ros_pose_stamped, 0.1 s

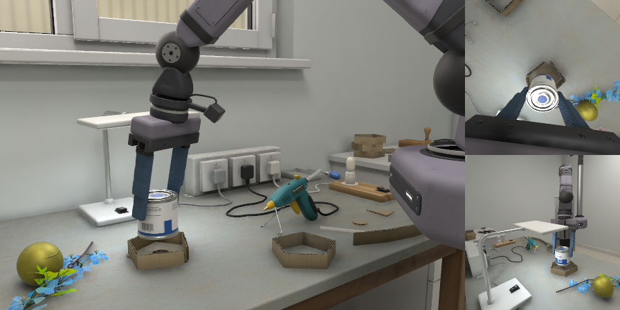R 551 -65 95, 21 -9 -97, 38 92 0, 73. Camera 287 627 310, 17 -97 -17, -98 -18 -1
pose: {position: {x: 0.5507, y: -0.0654, z: 0.0948}, orientation: {x: 0.194, y: 0.974, z: -0.024, w: 0.111}}
gripper: {position: 0.0735}

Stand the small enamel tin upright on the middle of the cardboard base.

pose: {position: {x: 0.5501, y: -0.0660, z: 0.0919}, orientation: {x: 0.195, y: 0.974, z: -0.020, w: 0.110}}
gripper: {position: 0.0634}
